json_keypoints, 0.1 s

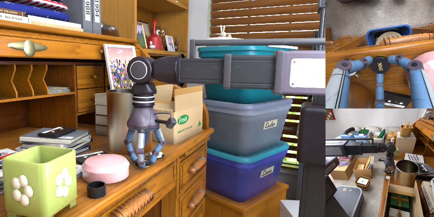R 154 -612 15, 0 0 -100, 79 -62 0, 39, tips 0 -26 146, 25 14 146, -24 14 146. Camera 813 -225 277, -88 -44 -15, -45 89 1
{"arm": {"points": [154.2, -611.4, 134.9, 130.7, -593.3, 15.0, 177.4, -629.8, 14.9], "thumb": [0.0, -26.1, 146.1], "index": [24.7, 14.1, 146.0], "middle": [-24.4, 14.5, 145.8]}}

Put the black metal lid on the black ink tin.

{"arm": {"points": [154.2, -611.5, 141.1, 136.5, -597.9, 21.1, 171.5, -625.2, 21.1], "thumb": [0.0, -14.4, 141.7], "index": [10.1, 5.9, 139.8], "middle": [-10.3, 6.0, 139.8]}}
